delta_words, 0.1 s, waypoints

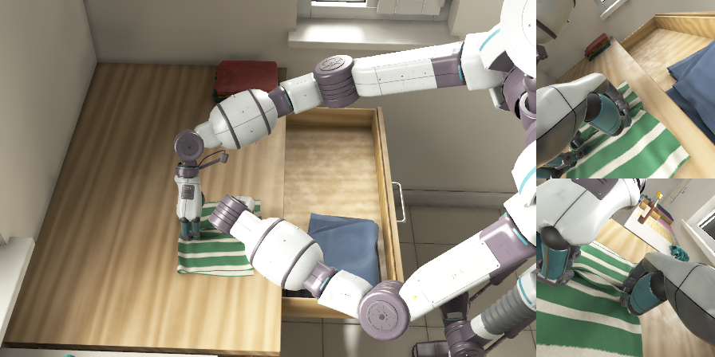R -196 1483 1155, -1 100 -2, -8 -2 -100, 0, tips 23 51 151, 30 72 154, 6 71 153. L -54 1482 1149, 0 100 2, -7 2 -100, 0, tips 23 -53 150, 31 -72 154, 6 -70 153. Base. Camera 1618, 1 74 67, 100 -1 0

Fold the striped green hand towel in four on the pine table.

R up 5 away 1 tipaway 0t503525489i500482493m500492496 L right 1 up 4 near 1 tipnear 1t502477490i498519492m500508496 B500500500
